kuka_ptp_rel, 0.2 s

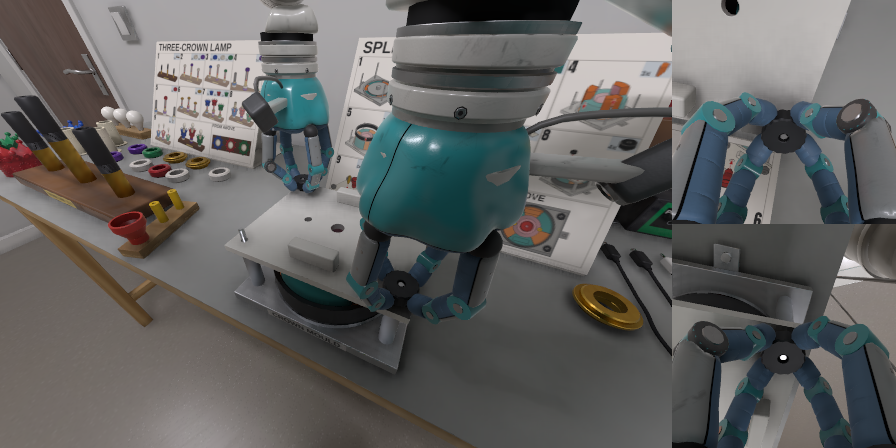R joints 68 26 -70 125 -106 100 166, 273 -53 103, 0 0 -100, -53 85 0, 21, tips 0 -17 122, 16 0 122, 0 17 123, -18 0 123. L joints 91 29 -90 87 -85 73 -161, 455 49 101, -1 0 -100, -57 82 0, 20, tips 0 15 122, 16 0 122, 0 -18 123, -18 0 123. Torso joints 496. Base. Head 0 38. Camera 162 0 252, 79 0 -62, 0 -100 0

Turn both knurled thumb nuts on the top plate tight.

R: GRIP(5.8)
R: SET_middle({middle_x -1.0, middle_y 0.7, middle_z 1.0})
R: SET_ring({ring_x 1.3, ring_y 0.0, ring_z -1.3})
L: GRIP(5.2)
